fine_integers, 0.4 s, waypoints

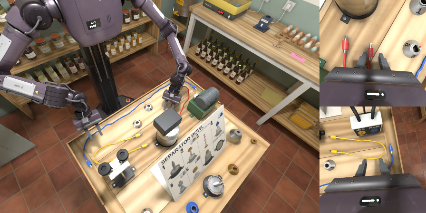R 450 -296 129, 44 -8 -90, -11 -99 4, 36. L 522 141 15, 18 -38 -91, -91 -42 0, 36. Base. Camera 851 -305 867, -37 41 -83, 67 74 7
44954,-29586,12879,29980,-1460,6975,3584,52199,14120,1505,24108,-15374,5307,3571,0,0,0

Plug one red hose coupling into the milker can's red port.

44941,-29630,12869,29983,-1461,6972,3584,52173,14125,662,24163,-15334,5339,12,3,-6,1
